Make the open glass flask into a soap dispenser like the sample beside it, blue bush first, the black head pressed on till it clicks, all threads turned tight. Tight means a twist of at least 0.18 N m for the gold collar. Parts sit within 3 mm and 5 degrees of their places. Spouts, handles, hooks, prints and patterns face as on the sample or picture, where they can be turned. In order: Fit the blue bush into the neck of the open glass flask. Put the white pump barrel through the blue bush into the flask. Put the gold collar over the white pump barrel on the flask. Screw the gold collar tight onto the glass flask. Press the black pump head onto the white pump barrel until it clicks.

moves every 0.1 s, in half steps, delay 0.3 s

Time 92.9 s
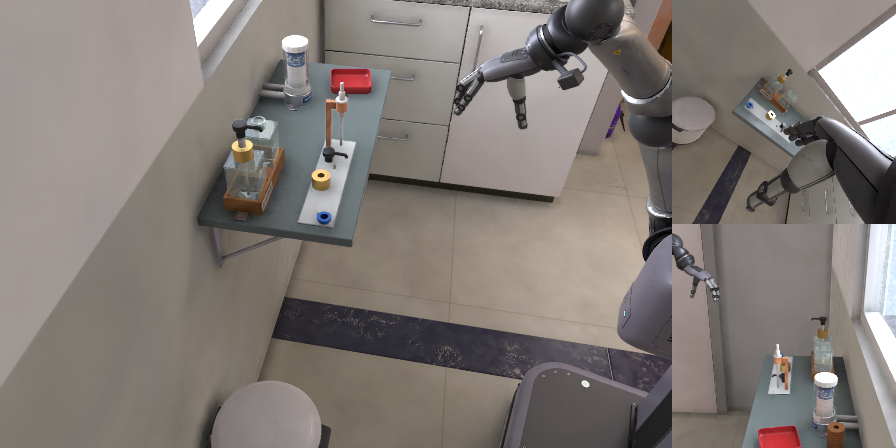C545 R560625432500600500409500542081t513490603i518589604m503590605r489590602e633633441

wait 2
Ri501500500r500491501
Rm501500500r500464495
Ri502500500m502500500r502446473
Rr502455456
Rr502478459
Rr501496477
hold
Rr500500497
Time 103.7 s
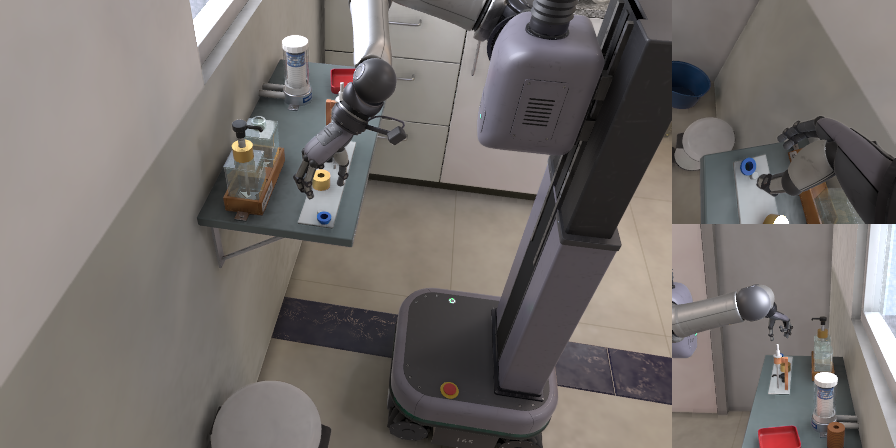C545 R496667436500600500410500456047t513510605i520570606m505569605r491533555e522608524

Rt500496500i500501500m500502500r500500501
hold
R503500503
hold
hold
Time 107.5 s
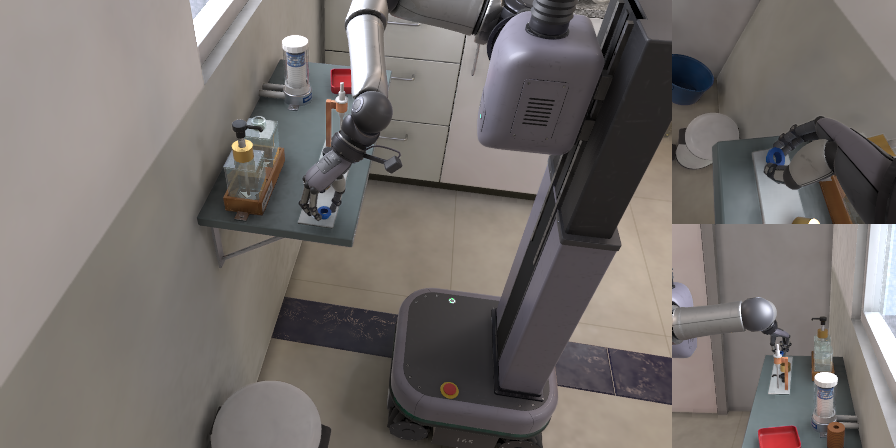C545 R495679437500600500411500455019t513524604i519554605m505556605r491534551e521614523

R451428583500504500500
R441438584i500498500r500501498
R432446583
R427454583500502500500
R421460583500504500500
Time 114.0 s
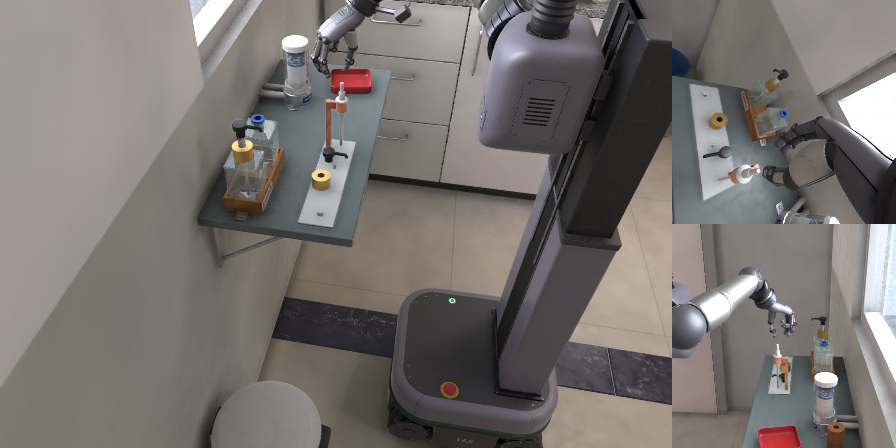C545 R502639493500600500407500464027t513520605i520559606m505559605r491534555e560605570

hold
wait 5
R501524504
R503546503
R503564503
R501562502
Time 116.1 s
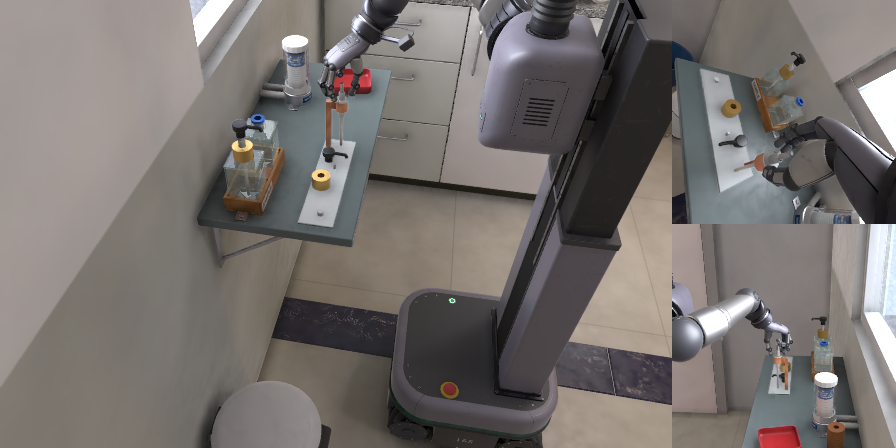C545 R504653494500600500407500464027t513520605i520559606m505559605r491534555e561610572

Rt500504500i500494500m500495500
Rt500504500i500494500m500495500
Rt500504500i500493500m500495500
Rt500505500i500493500m500495500
Rt500502499i500497499m500499499
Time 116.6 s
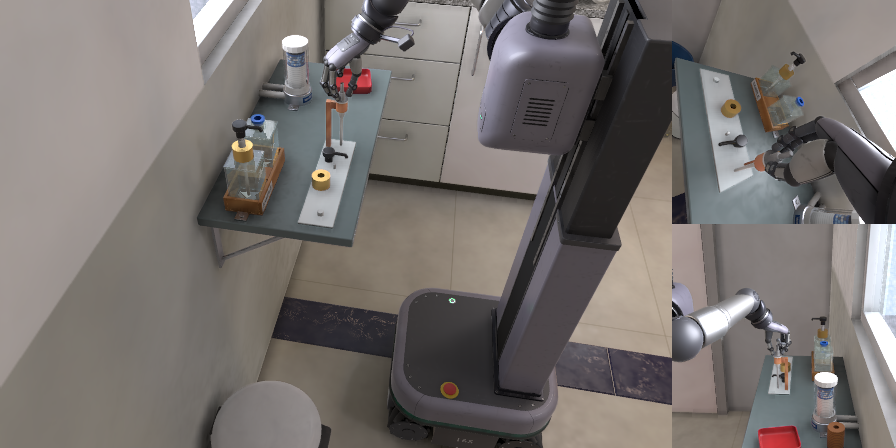C545 R504653494500600500407500465012t513527605i520550606m505552605r491534555e561610572

Rt500507498i499497498m500498498r500500499
Rt501511495i499497497m500496497r500500498
Rt501512496i499499498
Rt501508497r500500497
R500498503t501507498
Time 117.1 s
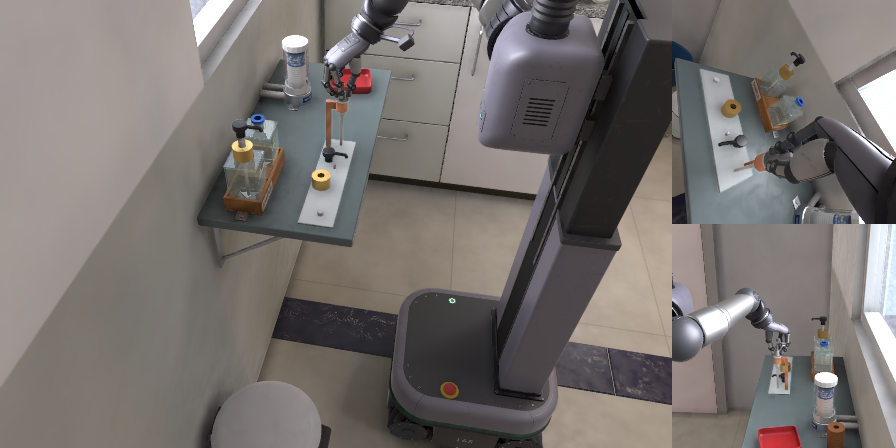C545 R504653494500600500407500465006t512528605i520544606m505549605r491534555e561610572

R500492503i499496499r500500498
R500474503r500500498
R503454503
R503432503r500500498e487474485
R503418503t501508498r500501498
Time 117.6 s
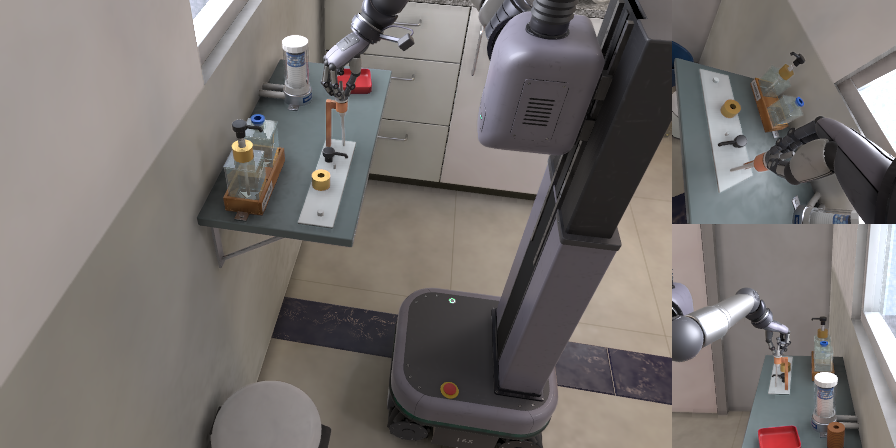C545 R504653494500600500407500465005t513530604i520546605m505550605r491534551e561609572

R500398503
R500384503r500501498
R498372501
R493376498
R459404483
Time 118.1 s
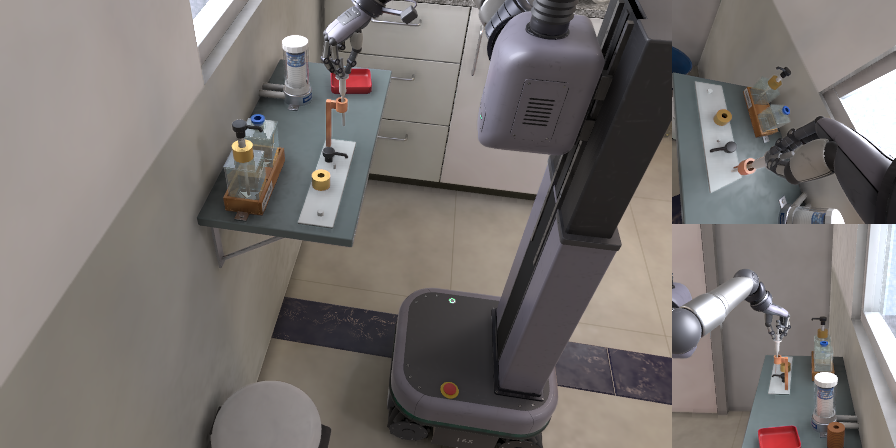C545 R504638494500600500406500465005t513530604i520545606m505549605r491534549e562605571

R421438468500498500500r500501499
R391470455
R379486450500496500500t501509497i499496498m499494498
R377498448501496502500t501510497i499495498r500501500
R380504451501496502500m500493498
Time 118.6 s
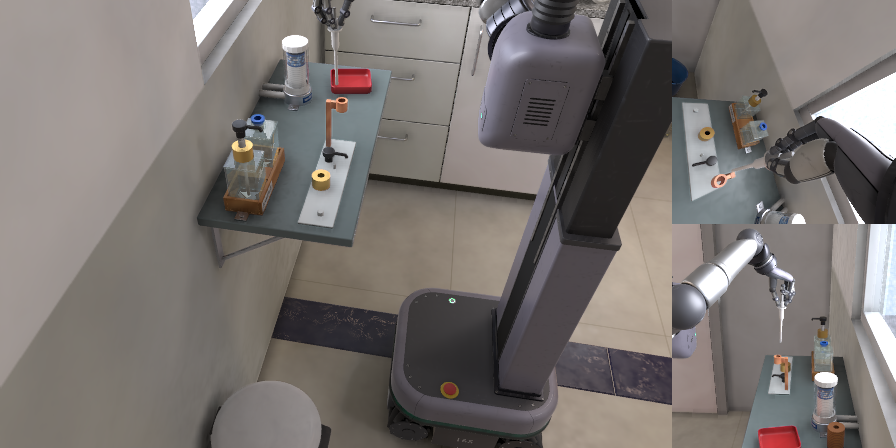C545 R500615492500600499407500464005t513530604i520545606m505549605r491535547e557594564

R395514456m500493497
R412518463500498503500i499495498
R439522476500498503500
R464518489
R485512498
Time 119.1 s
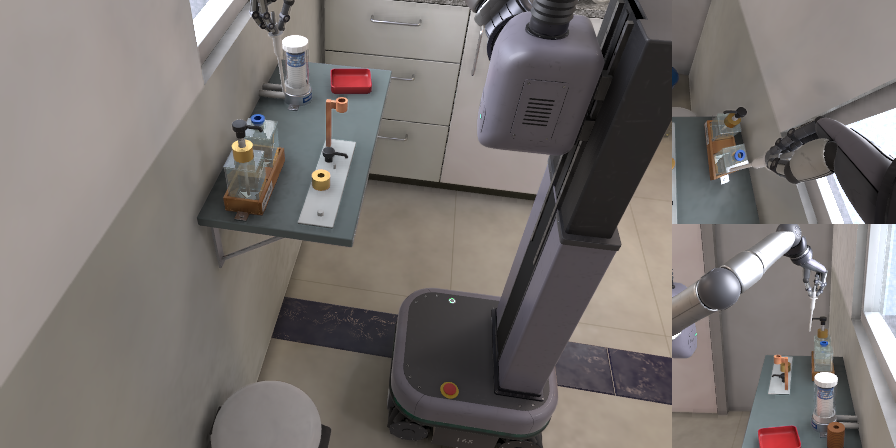C545 R472612480501600500408501462004t513530604i520545605m505549606r491536547e540591547

hold
hold
hold
R504502502
hold
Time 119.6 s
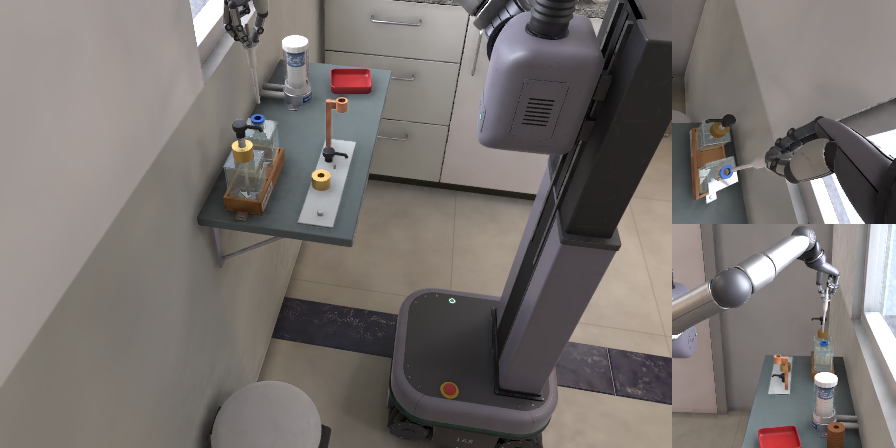C545 R463615476500600500408500461004t513530604i520545605m505549605r491536547e535593540

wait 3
R503514500504500505500
R504530499507500508500t500511497
R504546499507500508500
R504554502
R503562503
R501570504e484528500
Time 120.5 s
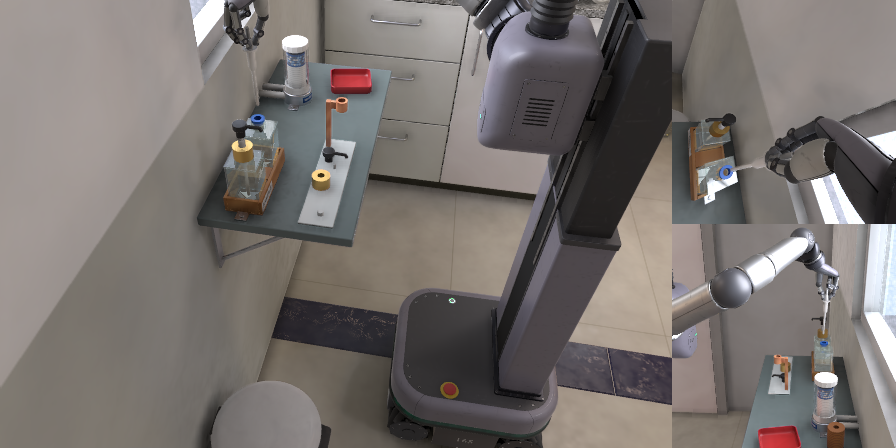C545 R463617476498600502408499461004t513530604i520545605m505549605r491536547e535593541

R503584503
R504594502
R504586502
R504568502
R501550502
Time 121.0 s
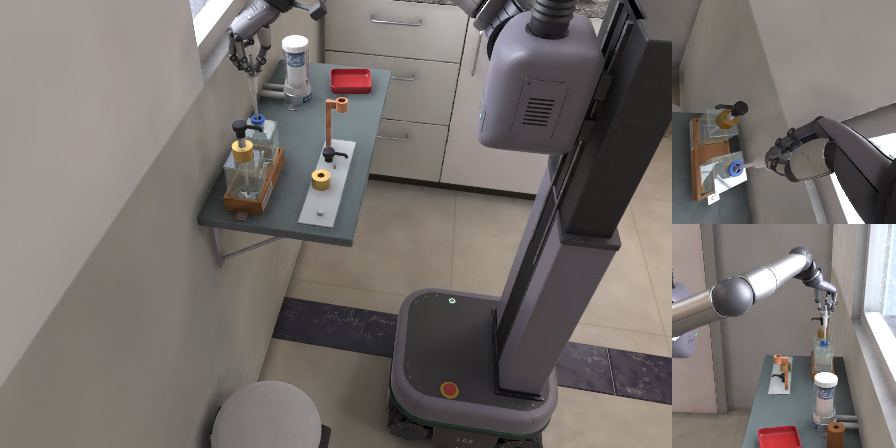C545 R463629476496600504408498461004t513531605i520545605m505549605r491536547e534598544

R503542503
R503540503
R503540503
R501536502
R501528502
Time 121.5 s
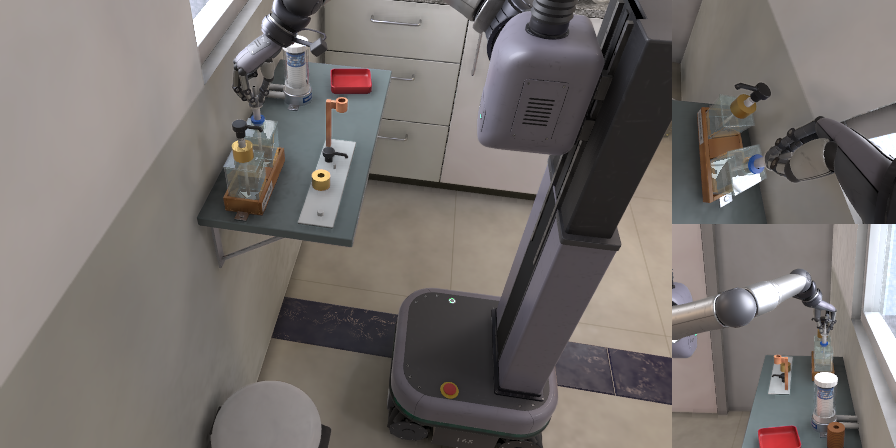C545 R463646476496600504408498461004t513531605i520545605m505549605r491536547e533603546

R503518503t499510496i499496499
R503508503
hold
hold
Rt500505498i499499499m500496498
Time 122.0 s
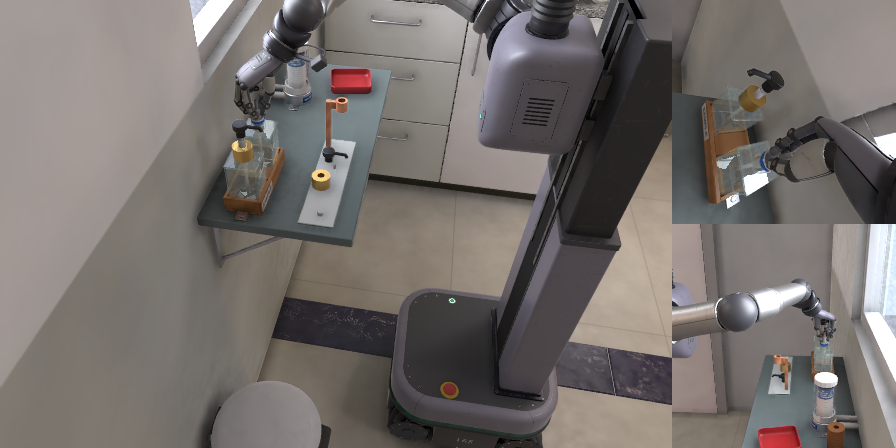C545 R463652476496600504408498461003t513531605i520544605m505549605r491536547e533605546

R503504503t500501500i500501500m500500501
R503502503t500499500i500502500m500502500
Rt500497500i500503500m500503500
R501500502t500496500i500504500m500504499
R501492502t500492500i500511500m500508500r500499502
R501470502t500485500i500519500m500515500r500499504
R506446500t500480500i500523500m500519500r500499504
R527432492500498500500t500485500m500514500r500499505
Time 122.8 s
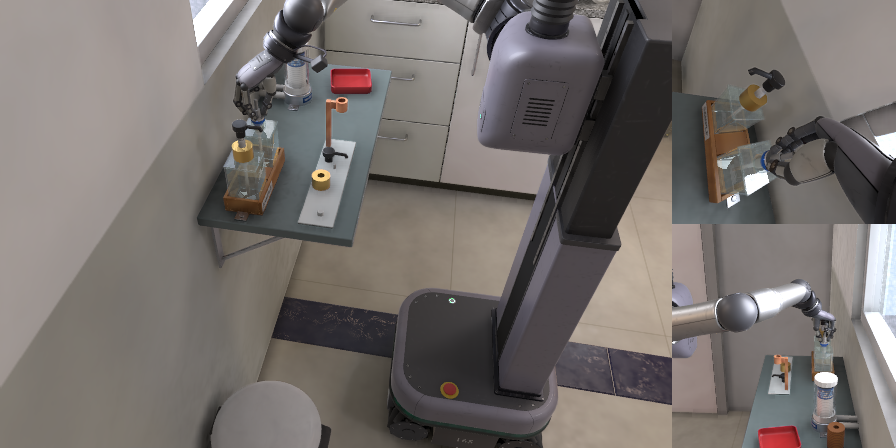C545 R464652476496600504408498461009t513528604i520547605m505552605r491536547e533605546

R554438479499498498500r500499504
R581476468497496497500r500499504
R595524462497496497500e503494500
R595566462497496497500t500499500e493512498
R586588464497496497500
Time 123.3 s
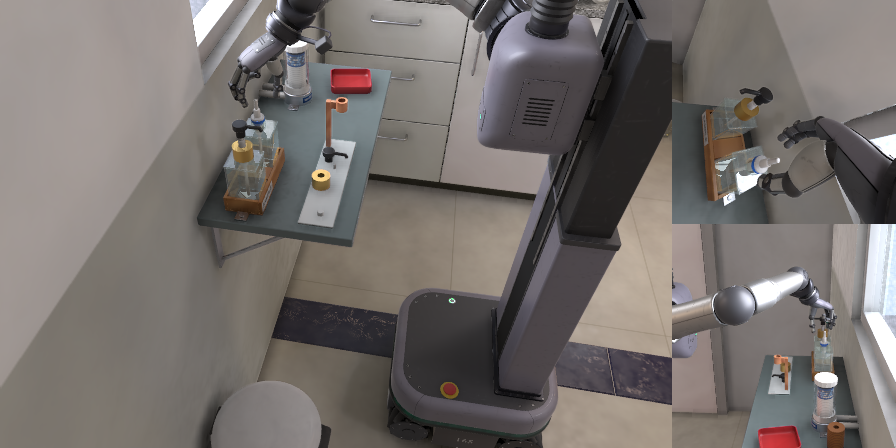C545 R467642474496600504408498460051t513508604i520572605m505572605r491535553e534601546

R576602471
R565610475497496497500
R552604481497496497500
R538592485
R523568493497498497500e477534480
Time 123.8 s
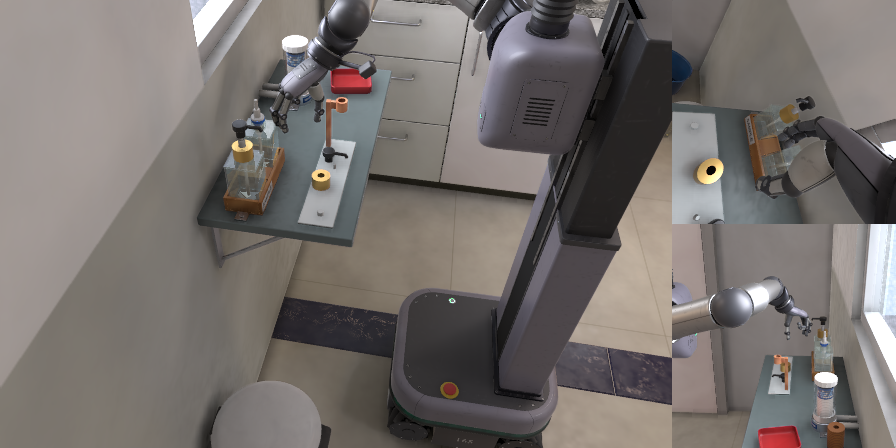C545 R486654466498600502409499458053t513506604i520572605m505572605r491534555e535602548

R513546497e481526482
R507524502e487518485
R504510502
hold
hold
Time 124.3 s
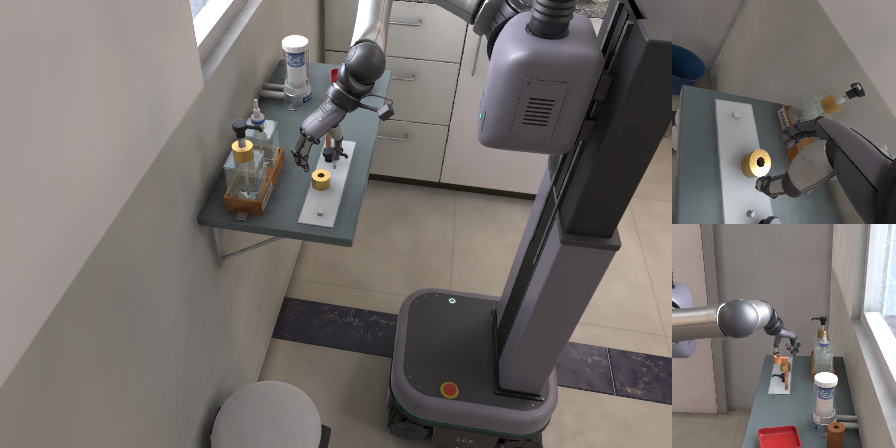C545 R493672462500600500410500456054t513506604i520572605m505572605r491534555e532610547

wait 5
R500518503
R500534503
R500544503
R500540503
R501532502
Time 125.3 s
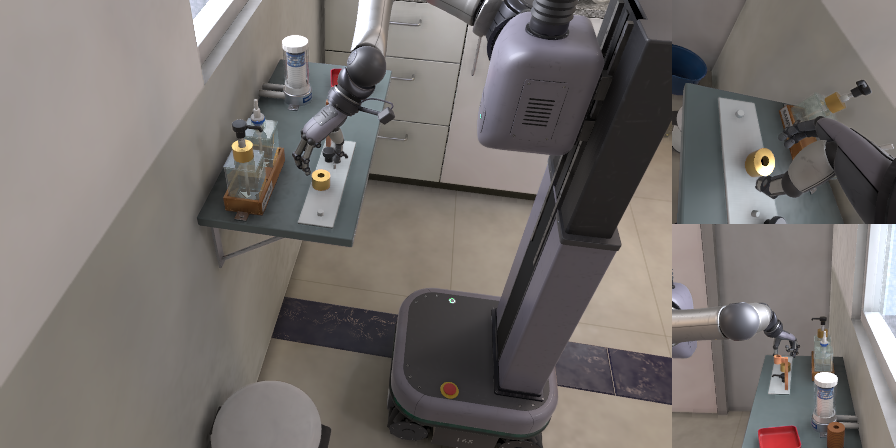C545 R494673462500600500410500456054t513506604i520572605m505572605r491534555e531611547

R501524502
hold
hold
hold
hold
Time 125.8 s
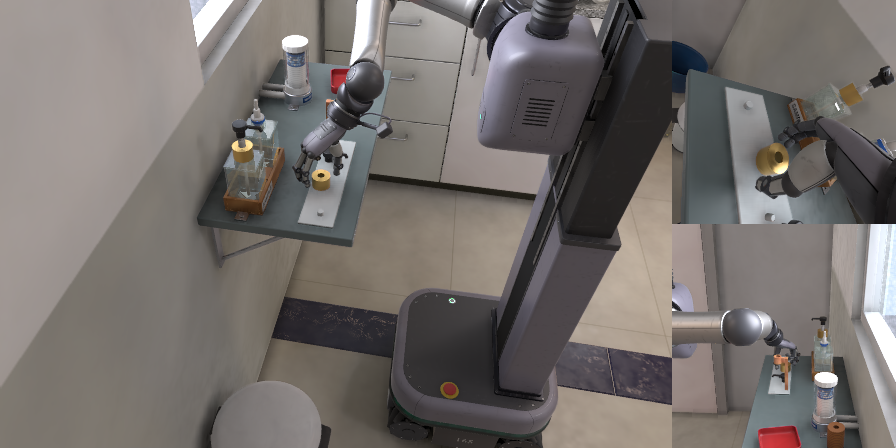C545 R494681462500600500410500456054t513506604i520572605m505572605r491534555e530615546

Rt500509500i500491500m500492500
Rt500513500i500487500m500488500
Ri500488500m500488500
Rt500504500i500496500m501495500
Rt500503499i499499500m500498499
Rt501509498i499497499m500497498r500500498
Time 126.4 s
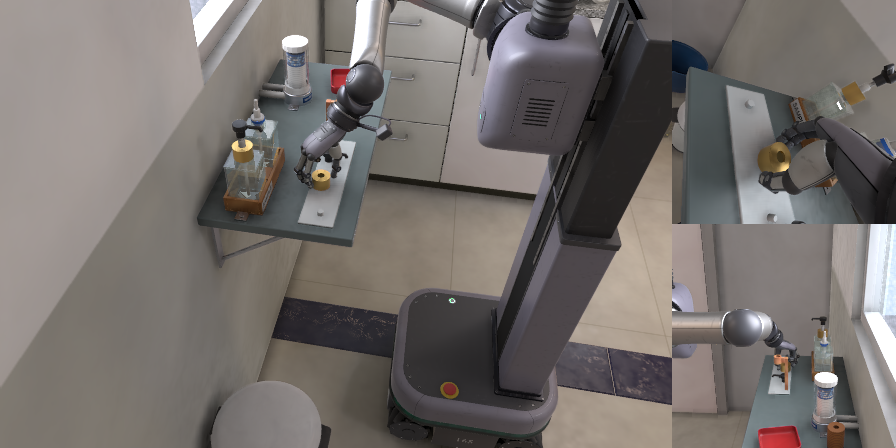C545 R493682462500600500410500456036t513515605i520563605m505564606r491534555e530615546

Rt501514497i499494499m500494498
Rt501512498r500500498
Rt500513498i499492499m500493499r500500498
R503498503m500492498r500500498
R501484502r500500498
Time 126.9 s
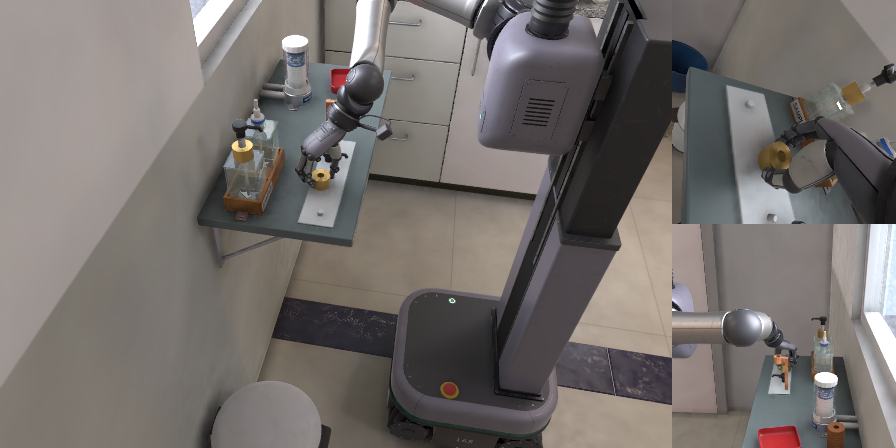C545 R493682462500600500410500456031t513518604i520561605m505562605r491534553e530615546

R500460503r500500498
R492432507498496501500e507464499
R482406513498492501500t501514497r500500498e514454504
R466392519500488500500e517452504
R453388525500488500500e516454500
